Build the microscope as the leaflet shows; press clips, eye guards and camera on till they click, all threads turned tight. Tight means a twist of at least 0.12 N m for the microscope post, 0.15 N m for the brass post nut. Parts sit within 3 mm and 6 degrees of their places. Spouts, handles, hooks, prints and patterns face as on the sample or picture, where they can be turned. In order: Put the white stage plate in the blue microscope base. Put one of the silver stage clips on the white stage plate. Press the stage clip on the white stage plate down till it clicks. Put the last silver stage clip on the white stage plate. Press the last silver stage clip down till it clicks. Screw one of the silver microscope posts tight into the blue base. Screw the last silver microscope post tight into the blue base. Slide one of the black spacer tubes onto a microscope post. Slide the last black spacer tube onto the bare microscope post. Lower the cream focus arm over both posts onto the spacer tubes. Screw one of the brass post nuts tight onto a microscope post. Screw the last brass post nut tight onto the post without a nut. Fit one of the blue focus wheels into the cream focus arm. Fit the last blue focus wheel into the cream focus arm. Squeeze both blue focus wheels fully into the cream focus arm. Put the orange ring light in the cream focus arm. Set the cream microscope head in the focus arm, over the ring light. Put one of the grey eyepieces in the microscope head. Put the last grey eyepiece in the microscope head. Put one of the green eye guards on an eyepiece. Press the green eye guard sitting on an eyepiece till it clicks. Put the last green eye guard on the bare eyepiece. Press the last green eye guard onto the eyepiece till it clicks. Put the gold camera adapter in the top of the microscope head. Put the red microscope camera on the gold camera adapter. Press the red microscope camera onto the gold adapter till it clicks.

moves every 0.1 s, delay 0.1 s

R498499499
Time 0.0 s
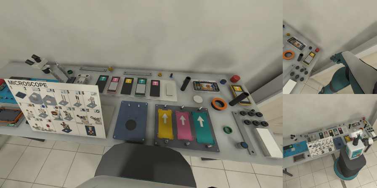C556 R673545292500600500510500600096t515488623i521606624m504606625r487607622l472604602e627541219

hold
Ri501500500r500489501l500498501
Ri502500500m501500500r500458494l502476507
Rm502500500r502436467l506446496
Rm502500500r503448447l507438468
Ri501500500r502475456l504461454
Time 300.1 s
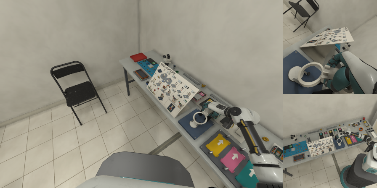C549 R614656343502597525444481581035t512521624i524568625m503574626r490540557l479540552e605609238

R503499499491502514500
R503497500490501516500t510552474r499501499l499501499
R504496500488501517500
R505494501488502519500
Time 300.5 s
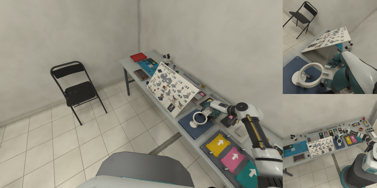C549 R614654342489598517447480582035t512521624i524568626m502574626r490541556l479542551e606607241

R505493501487502520500
R506492501488502519500i496474489m503471487r500502500
R506492502489501517500
R505494502491502514500
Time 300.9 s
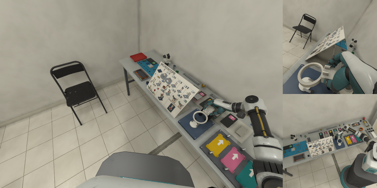C549 R614651342466594503452480585035t513521624i524568626m506574626r490542556l478542551e606604251

R503495501493501510500
R502497500496501506500
hold
hold
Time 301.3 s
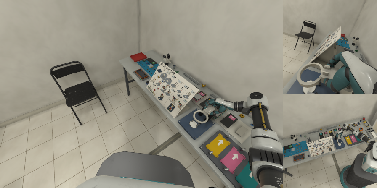C549 R614650342455589496455481587035t513521624i523568626m509574626r490543556l478542551e605601259

hold
hold
R501496499t511551475m496469486e502501500
Re504505498
Re505509496
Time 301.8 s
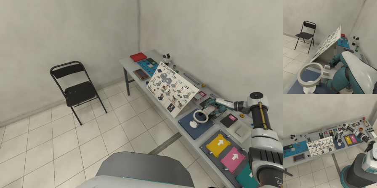C549 R614649342455589496455481587035t512522624i521568625m503574626r490543556l478542551e605601259

R502496498e507511494
Re508513493
Re509515492
Re510516492
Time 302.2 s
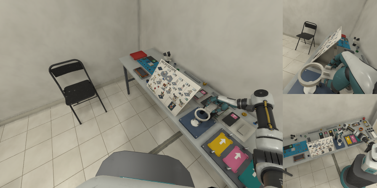C550 R614642341454589496454480586035t511521624i520568625m499574626r490543556l478542551e607599256

Re510516493
Re510515493
R502497499e510513494
Rt511551475m506470486e509511494
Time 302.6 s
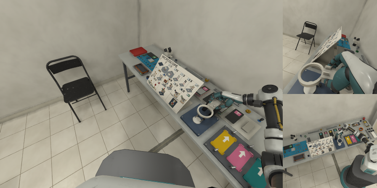C550 R614634340455589496453480586035t511521624i520568625m499574626r490543556l478542551e610596253

Re508509495
R502497499e507507496
Re505505497
R500496498
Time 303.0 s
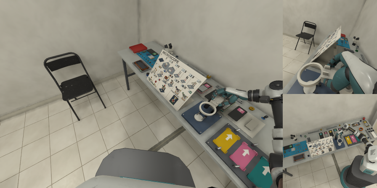C551 R614627339454589496455481587035t513521624i522568626m506574626r490543556l478542551e612594250

hold
hold
hold
hold
R500489498499499500500
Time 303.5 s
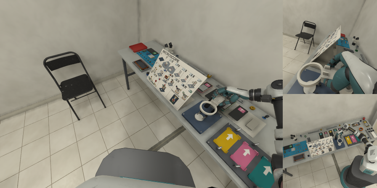C551 R614626338455589496455481587035t513522624i522568626m507574626r490543556l478542551e612594249

R501482498498498502500
R502481499496499505500
R502486499495500508500
R501490499495500508500
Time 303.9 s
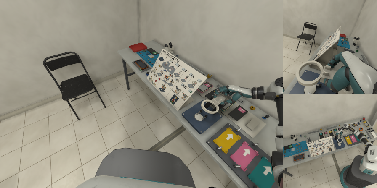C551 R614623338450586492455482587035t512522624i521568625m507574626r490543556l478542551e612592253

R501491498496499507500
hold
R498494497499499501500
R498494497
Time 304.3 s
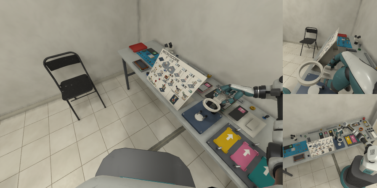C551 R615621339443581488456482588035t512522624i521568625m507574626r490543556l478542551e611591257

hold
hold
R498496497501500499500
R498498497502500497500
R498499497503501496500t511551475m498469485
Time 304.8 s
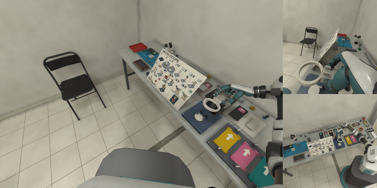C551 R615621339443582489457482588035t512522624i521568625m507574626r490543556l478542551e611591256

R498501497503501495500
R498502497502501496500
R499504497501501496500m504470486
R501504498
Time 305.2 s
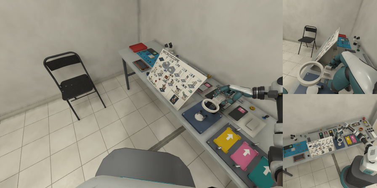C551 R614623339447585492456481588035t511522624i520568625m500574626r490543556l478542551e612593254

R501504498
R500504498
R500504498
R500504498
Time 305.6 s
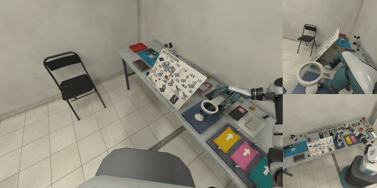C551 R614625339449585493456481588035t512522624i521568625m504575626r490543556l478542551e611593253

R500504498
R500504498
R500504498501500499500
R500504498
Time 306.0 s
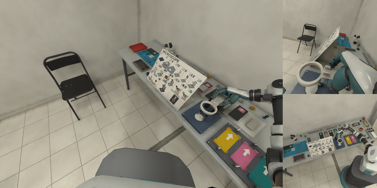C551 R614628339449585493456481588035t512522624i521568625m504574626r490543556l478542551e611594254

R500504498501501498500
R500503498
R500501498501501497500
R500500498
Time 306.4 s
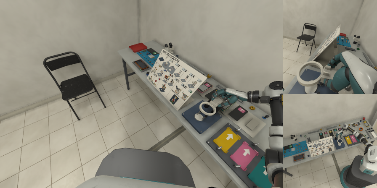C551 R614630339450586494456480588035t512522624i521568625m504574626r490543556l478542551e611595253

hold
R500499498
Rt510550476i499474490m501469485
hold
Rt509549477m501471487
Rt504525493i500488497m500485495
Rt499500500i499500500m499500500
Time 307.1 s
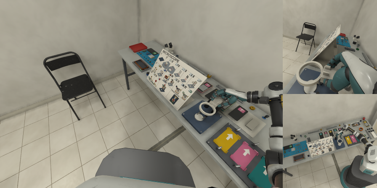C551 R614631339451587495456480587035t513521624i522568625m505575626r490543556l478542551e611595252

Rt500498500i499503500m499502500
Rt500496500i499505500m500504500
Rt501488499i500512500m501510499r500498502l500499502
Rt502489500i501515500m502511499r500497504l500499503
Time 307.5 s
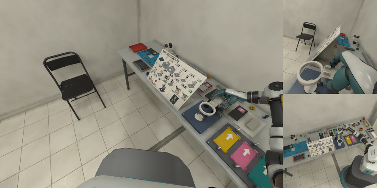C551 R615631339451587495456481588046t513516624i522573625m504581626r490543556l478542551e611595253

Rt502494500i502515499m502508498r500498507l501498506
Rt501500500i502504499m501498499l500499503
Rt501502500i501498500m501494500r500500503
Ri500495500r500500502l500500502
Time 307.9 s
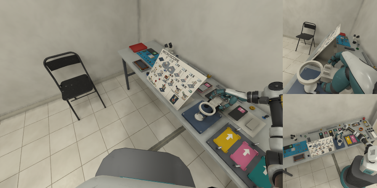C551 R615631339451587495456481588060t514510624i524585625m506586625r490541563l478540556e611595252

Rm500497500r500500502
Rt500501500i500498500
Rm500499500r500500502l500500502
R499495499
R498485499
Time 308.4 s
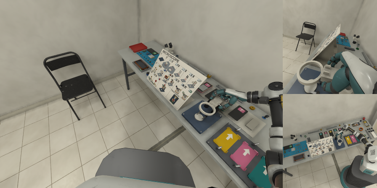C551 R614631339451587495456481588054t515512624i524581625m506581625r490540566l478540559e611595252

R499473498l501499501
R501467498500501499500
R505468497499504498500
R513478494498509496500
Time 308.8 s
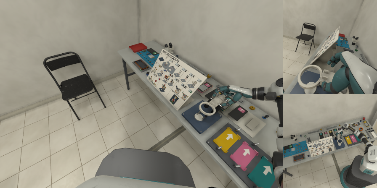C551 R615620339452588495457482589054t515512624i524581625m506581625r490540566l479539560e614591250

R522489491497514494500
R527497489496517493500
R528498490496519493500
R528498490496519493500
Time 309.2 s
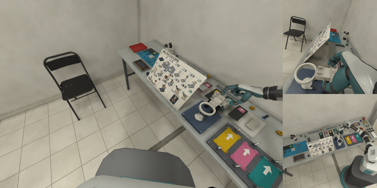C551 R624618336458591499472488595054t515512624i524581625m506581625r490540566l479539560e618587243

R527497490496518493500
R528498490496518492500
R527502490497518492500
R524514492497516493500
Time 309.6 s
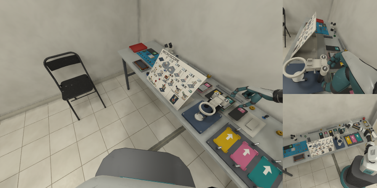C551 R637619332469595504499495600054t515512624i524581625m506581625r490540566l479539560e624575231

R520528493497513495500
R511539496498508497500
R504541498
R499535499500501499500
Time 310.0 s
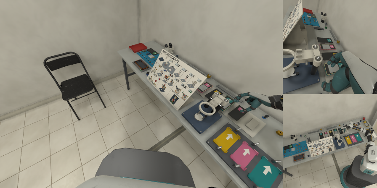C551 R643632331474596505511498599054t515512624i524581625m506581625r490540566l479539560e622581230

R498524500
R499512500
hold
R499499499
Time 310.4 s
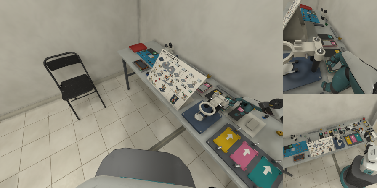C551 R643639331474596505511498599054t515512624i524581625m506581625r490540566l479539560e619587231

hold
hold
B503498500
B510492499
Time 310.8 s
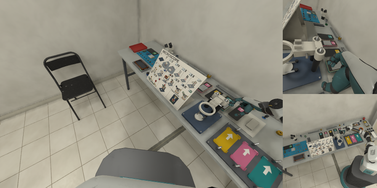C551 R643639331474596505511498599054t515512624i524581625m506581625r490540566l479539560e620587232

B520484497
B530476496
B539470495
B544466495
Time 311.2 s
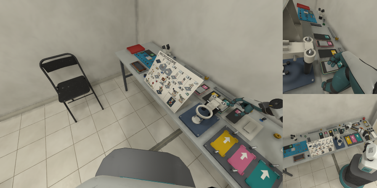C551 R644639331474596505511497599054t515512624i524581625m506581625r490540566l479539560e620588233

B547464494
B546465495
B543467495
B538471495
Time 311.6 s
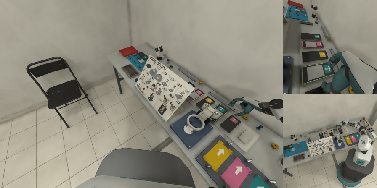C551 R642639330474596505511498599054t515512624i524581625m506581625r490540566l479539560e619587231

B530476496
B521484497
B510492499
hold
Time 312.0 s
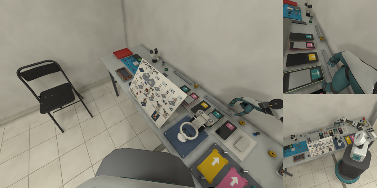C551 R642639330474596505511498599054t515512624i524581625m506581625r490540566l479539560e618586229

hold
hold
hold
hold
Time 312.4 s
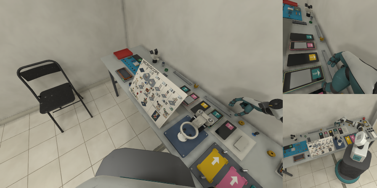C551 R643639331474597505511497599054t515512624i524581625m506581625r490540566l479539560e620587232

hold
hold
R498497499
hold
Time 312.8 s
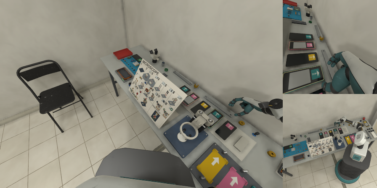C551 R643639331474596505511498599054t515512624i524581625m506581625r490540566l479539560e619587231

hold
R506504497499505498500t500503500i500498500m500497500
R515510495498510496500t500506500i500497500
R522516492497515494500t501523497i499489499m500489498r500500498l500500498
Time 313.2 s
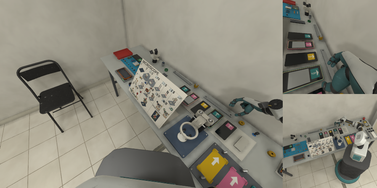C551 R645641330477597505517498599050t515514624i524580625m506579625r490540566l479539560e619587231

R526518490496517493500t500508500i500496500m500496499r500500499l500500499
R528520490496518493500t502523494i499487498m500487496r500500498l500500498
R529520490496518492500t500489502i501504501m500504501r500500501l500500501
R529521491496519492500
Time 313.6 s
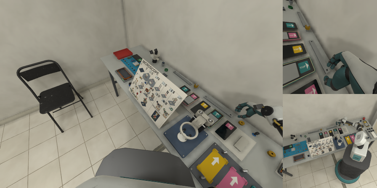C551 R655648327485599505536501593022t516532622i523570624m506569623r490540565l479539558e617591230

R528520491496519492500t499484503
R526519492496518493500
R523516492497515493500
R519512494498512494500
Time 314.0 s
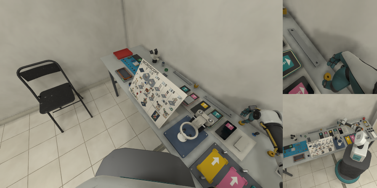C551 R668657323496600502559501581045t515517625i524577626m506577625r490540566l479539559e611600235

R513508495498509496500
R506504497
R502500498499502499500
hold
